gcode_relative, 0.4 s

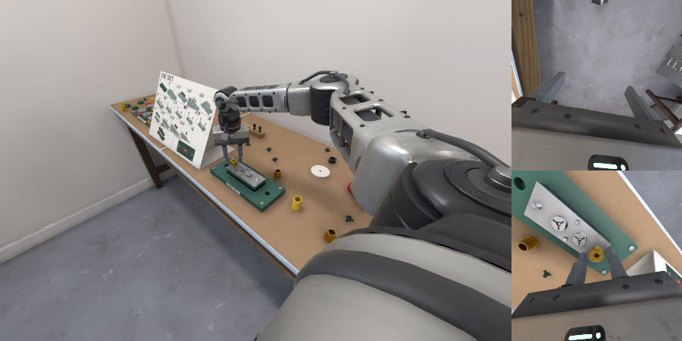R 533 -395 860, 0 0 -100, 60 80 0, 36. L 450 187 1144, 0 0 -100, 0 100 0, 110. Base. Head -46 40. Camera 99 -61 1263, 53 -55 -64, -72 -70 0

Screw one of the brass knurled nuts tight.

T1 G91 G1 X0.0 Y0.3 Z-0.7 A0.1 B-0.1 C19.1 S0.0
